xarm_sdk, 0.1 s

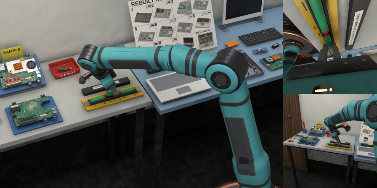R 746 -28 47, -24 -37 -90, 83 -55 1, 17. Camera -93 1209 1351, 37 -65 -66, -85 -52 4
arm.set_servo_cartesian([745.6, -27.8, 46.6, 179.6, 26.1, 56.2])
arm.set_gripper_position(129)

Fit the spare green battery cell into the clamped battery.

arm.set_servo_cartesian([747.3, -26.6, 36.4, 179.6, 33.4, 56.1])
arm.set_gripper_position(0)
